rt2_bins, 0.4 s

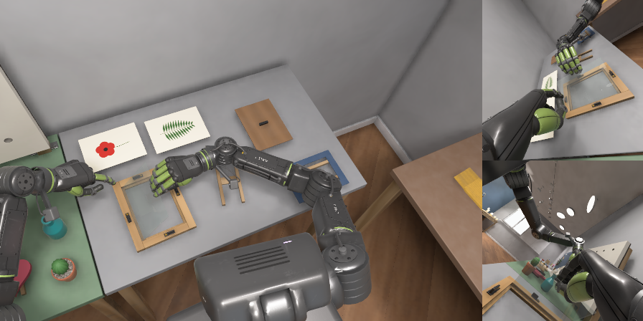R 461 54 906, -4 84 -55, -15 54 83, 0, tips 15 40 124, 20 53 125, 4 52 124, -13 51 122, -28 50 109. L 517 222 931, 2 -5 -100, -28 96 -5, 0, tips 33 -78 95, 29 -110 121, 5 -40 64, -10 -38 58, -22 -37 55. Base. Camera -23 116 1908, 42 -27 -87, -43 -90 8

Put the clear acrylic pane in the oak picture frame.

0 127 115 115 84 130 118 236 128 116 131 128 139 131 128 135 129 128 134 129 127 132 128 128 128 128 128 128 128 255 128 128 128 128 128 128 128 128 128 128 128 128 128 128 128 128 128 128
